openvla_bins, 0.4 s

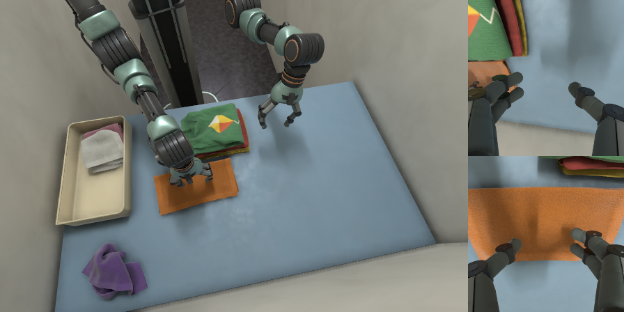R -131 79 724, 3 41 91, 95 -30 10, 65, tips 0 -42 146, 12 41 147, -12 41 147. L 134 -107 705, -13 62 77, 99 0 17, 61, tips 0 39 146, 12 -38 147, -12 -38 147. Base. Camera 760, 0 -40 -92

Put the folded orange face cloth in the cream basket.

132 126 130 130 127 134 132 128 128 128 128 128 128 128 128 128 128 128 128 128 128 128 123 128 128 128 128 128 128 128 128 128 128 128 128
